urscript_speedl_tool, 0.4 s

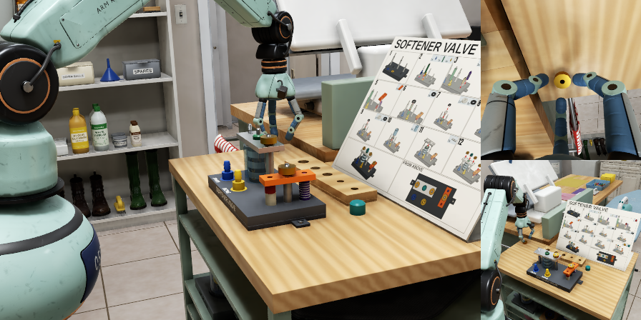R 71 299 1304, 0 100 0, -92 0 39, 41, tips 0 -29 146, 25 14 146, -25 15 146. Base. Camera 340, -1 26 96, 100 5 0

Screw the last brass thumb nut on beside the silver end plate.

speedl(in_tool([0.003, 0.008, 0.054, 0.00, 0.00, 0.00]), a=5)
rq_move(181)
set_thumb([0.000, 0.000, 0.000])
set_index([0.000, 0.000, 0.000])
set_middle([0.000, 0.000, 0.000])
set_base([0.000, 0.000, 0.000])
